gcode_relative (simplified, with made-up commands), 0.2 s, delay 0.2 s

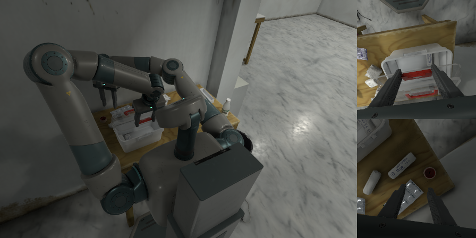R 672 84 101, 0 -1 -100, 68 73 -1, 52. L 369 5 199, 31 0 -95, 1 100 0, 71. Base. Camera -324 303 903, 61 -43 -67, -51 -86 9

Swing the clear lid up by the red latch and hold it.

T1 G91 G1 X0.3 Y2.8 Z-0.3
T2 G91 G1 X0.0 Y0.5 Z0.0 A0.0 B0.0 C0.0 S69.2
